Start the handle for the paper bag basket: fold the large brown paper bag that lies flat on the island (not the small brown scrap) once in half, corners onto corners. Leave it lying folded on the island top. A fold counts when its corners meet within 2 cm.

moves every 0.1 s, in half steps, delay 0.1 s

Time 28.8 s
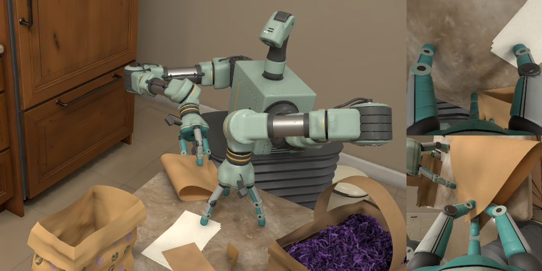C530 R518701556524550417486587548000t500495648i502505644m493506647e463686660 L539702505502600497419500442142t500582647i572459647m429459646e606629497

R497510504500492500500
R496510501502494500500
R491510496502490500500 Lm510506505
R480510490502482500500
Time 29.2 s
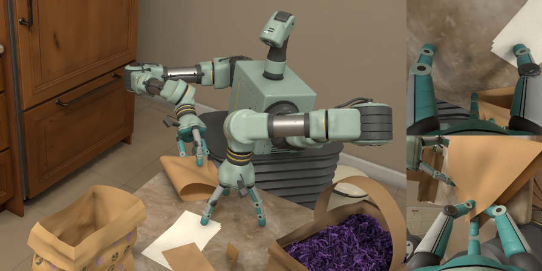C530 R518702556529549418483587546000t500495648i502505644m493505647e463687662 L539702505502600497419500442142t500582647i572459647m429459646e606629497

R469510482502474500500t500534474
R462510474502468500500 Lm511505504
R463508472502468500500e500488488
R468508475500472500500
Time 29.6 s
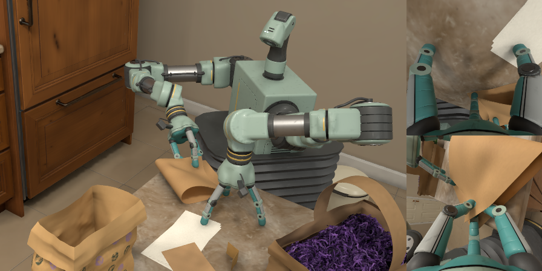C530 R514702554540550423477587544000t500495648i502504644m492504647e462685662 L539702505501600497419500442142t500582647i572459647m429460647e606629497

R477508481500478500500
hold
R493508495 Lm510505503
hold
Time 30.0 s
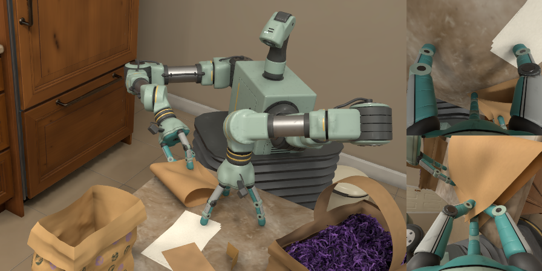C530 R511702551548549428473587541000t500494648i502504644m493504647e463684660 L539702505501600498419500442142t500582647i572459647m429459647e606629497

Lm510504503
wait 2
R500500502501502496500
R499490504502506488500
R496478509503512476500
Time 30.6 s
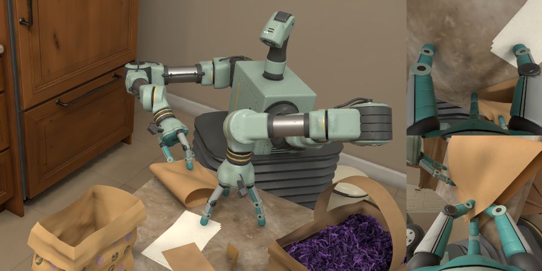C530 R511702551549549428473587541000t500495648i502504644m493504647e463684660 L539702505501600497419500442142t500582647i572459647m429459646e606629497

R495468515502514468500
R494462519502516462500
R493462523500516461500 Lm510505504
R499470524499512465500
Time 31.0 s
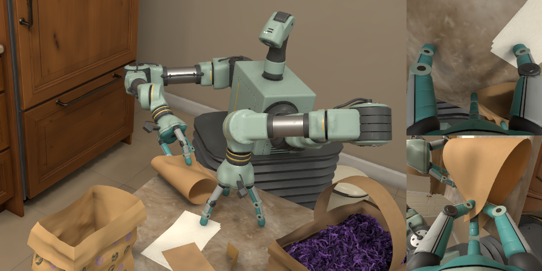C530 R509698552550543425489589544000t500495648i501505644m492505647e462687663 L538702505502600497419500442142t500582647i572459647m429459646e606629497

R509478528497508475500
R522492531496502491500
R533504531495498507500
R534514525498494522500
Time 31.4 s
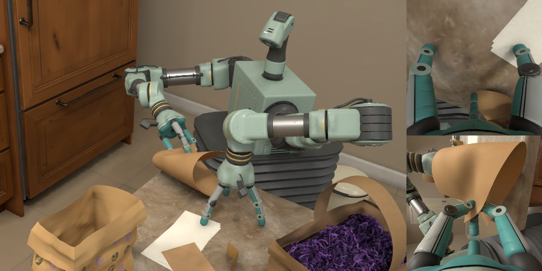C530 R510694556552534422506590543000t500495648i501505644m492505647e462691668 L538702505502600497419500442142t500582647i572459647m429459646e606629497

R531518518500494529500
R522516511502494529500
R515512507502496523500
R509506504 Lm510505505
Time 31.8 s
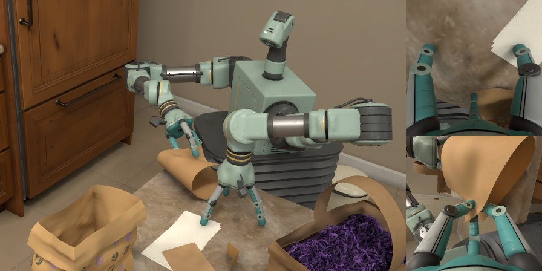C530 R515697559550540423493590542000t500495648i501505644m492505647e462687669 L539702505502600497419500442142t500582647i572459647m429459646e606629497

R505502503501498506500
hold
Lm510505504
hold
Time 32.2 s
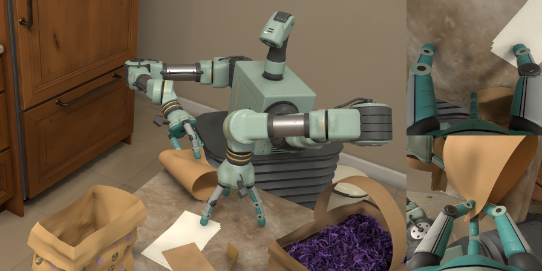C530 R516698560548543424487589543000t500495648i501505644m492505647e462685668 L539702505501600498419500442142t500582647i572459647m429459647e606629497

hold
R504500501503500505500 Lm509505503
R506502499506500509500
R513506496509498516500
R516508493512498521500
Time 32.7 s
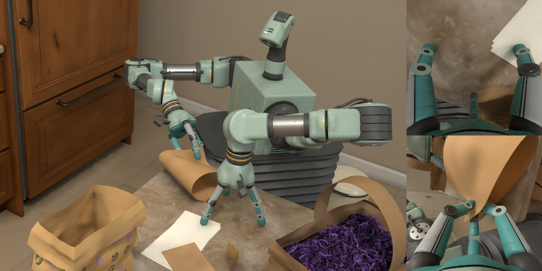C530 R516698559548545425486589544000t500495648i501505644m492505647e462684668 L538702505502600498419500442142t500582647i572459647m429459647e606629497

R518510491514496523500
R518510493516498524500 Lm509506503
R515508495513498519500
R511506496509498516500
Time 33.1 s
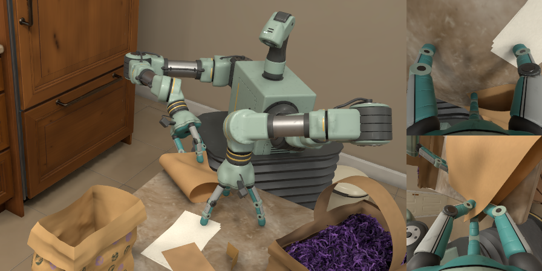C530 R518700558543555429475583550000t500495648i501505644m492505647e462676662 L539702505502600498419500442142t500582647i572459647m429459647e606629497

hold
hold
R504500501502500502500
hold
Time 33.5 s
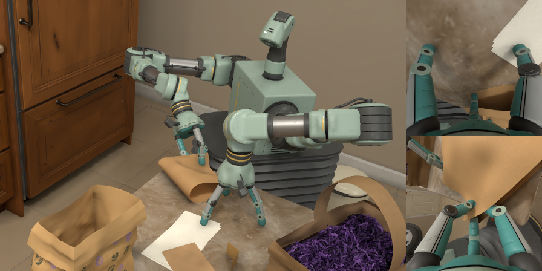C530 R519701558540561431469579553000t500495648i501505644m492505647e463671660 L539702505502600498419500442142t500582647i572459647m429459646e606629497

hold
hold
R502498502500504500500 Lm509505504
R504498503502508500500
